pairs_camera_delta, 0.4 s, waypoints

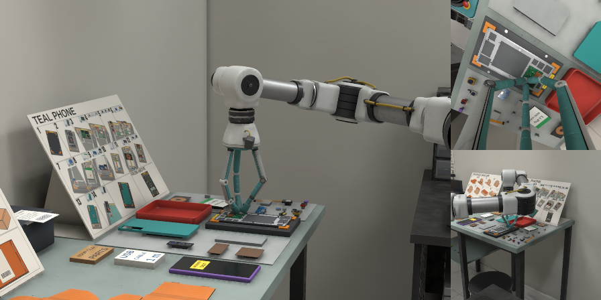R 35 135 1628, -1 98 19, -95 -7 31, 4, tips 0 -7 200, 8 5 200, -8 5 200. Base. Camera 476, 0 -98 -19

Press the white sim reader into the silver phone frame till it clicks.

position x=+1 y=+11 z=+2 rotation rx=+0.0 ry=+0.0 rz=-0.1 grip=-4 thumb thumb_x=+0 thumb_y=+10 thumb_z=-3 index index_x=-12 index_y=-8 index_z=-5 middle middle_x=+12 middle_y=-7 middle_z=-5 | base forward=+0 left=+0 turn_left=+0.0
